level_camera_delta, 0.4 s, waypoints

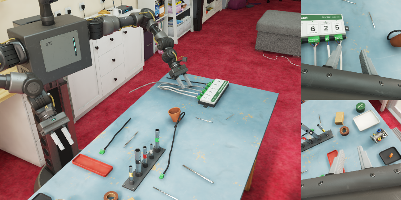R -345 765 927, 52 71 -48, -68 0 -74, 33. L 198 867 1581, 47 69 -54, -75 0 -66, 45. Base. Camera 966, -1 52 85, 100 2 0

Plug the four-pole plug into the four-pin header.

R500500500 L391483382501531501499 B500500500
